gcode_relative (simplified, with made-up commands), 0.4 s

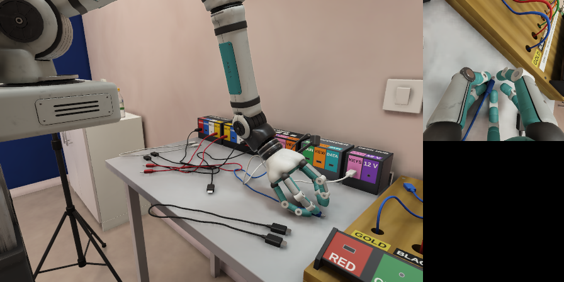R 490 -366 26, 9 -73 -68, -97 9 -22, 28, tips 0 -22 146, 22 -7 147, 13 18 147, -13 19 146, -21 -8 146. Base. Camera -31 -608 350, 62 72 -29, 75 -66 -3

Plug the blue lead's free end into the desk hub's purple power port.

G91 G1 X-0.4 Y2.7 Z-2.5 A0.0 B0.0 C0.0 S15.5
M100 (thumb) 0.0 1.7 -1.7
M100 (index) -4.1 1.7 -3.3
M100 (middle) -3.1 -3.2 -3.3
M100 (ring) 2.0 -3.1 -2.9
M100 (little) 3.1 1.8 -3.0
